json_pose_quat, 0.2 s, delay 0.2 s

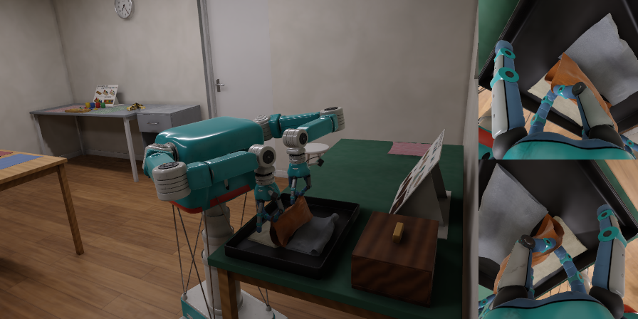R 448 -120 97, 9 2 -100, -97 -24 -9, 0, tips 0 -14 120, 75 0 122, 0 -1 118, -76 0 122. L 401 99 98, 8 2 -100, 97 25 8, 0, tips 0 -1 118, 83 0 119, 0 -8 121, -76 0 122. Base. Camera 1183 -893 635, -71 64 -29, 68 73 -8
{"right": {"position": [0.448, -0.120, 0.097], "rotation": [0.036, -0.787, 0.615, -0.030], "gripper": 0.000, "thumb": [0.000, -0.014, 0.120], "index": [0.075, 0.000, 0.122], "middle": [0.000, -0.001, 0.118], "ring": [-0.076, 0.000, 0.122]}, "left": {"position": [0.401, 0.099, 0.098], "rotation": [0.023, 0.612, 0.790, 0.031], "gripper": 0.000, "thumb": [0.000, -0.001, 0.118], "index": [0.083, 0.000, 0.119], "middle": [0.000, -0.008, 0.121], "ring": [-0.076, 0.000, 0.122]}, "base": [0.000, 0.000, 0.000]}

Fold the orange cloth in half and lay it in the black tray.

{"right": {"position": [0.446, -0.120, 0.096], "rotation": [0.038, -0.787, 0.615, -0.031], "thumb": [0.000, 0.010, 0.102], "middle": [0.000, -0.031, 0.085]}, "left": {"position": [0.399, 0.098, 0.096], "rotation": [0.026, 0.611, 0.790, 0.036], "thumb": [0.000, -0.021, 0.100], "middle": [0.000, 0.027, 0.085]}}
